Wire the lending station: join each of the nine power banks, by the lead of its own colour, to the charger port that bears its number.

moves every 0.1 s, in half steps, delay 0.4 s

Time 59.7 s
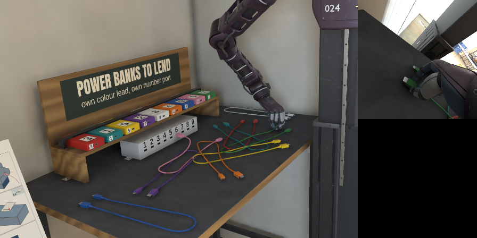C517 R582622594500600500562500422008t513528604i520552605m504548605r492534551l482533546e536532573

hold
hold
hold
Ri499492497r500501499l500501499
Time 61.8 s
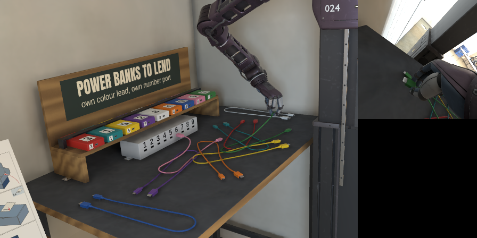C517 R578606592500600500571500430008t513528604i520551605m506547605r492536547l482535543e524517573

R455500481500464500500
R457500480500464500500
R457500480500462500500
R456498478500462500500
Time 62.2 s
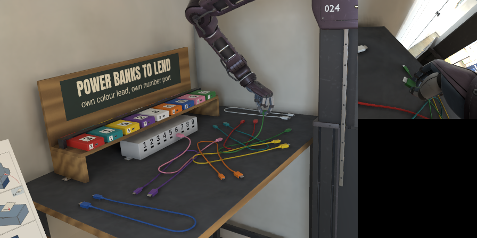C517 R569605589500600500588500453007t513529604i521551605m506547605r492536547l482535543e518508570

R455498481500462500500
R455500481500462500500
R455500481500462500500
R457498480502462500500
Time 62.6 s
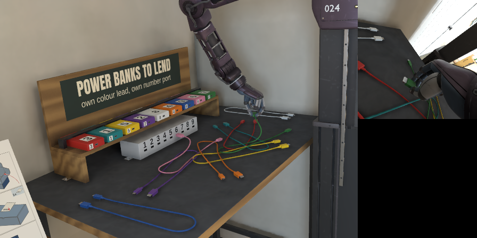C517 R559605585500600500598500478007t513529604i521551605m507547605r492536547l482535543e515502568

R457498480502462500500
R457500480500462500500t502519493i497489496
R455500483500460500500t501515495i497491497m498492497
R455498483502460500500
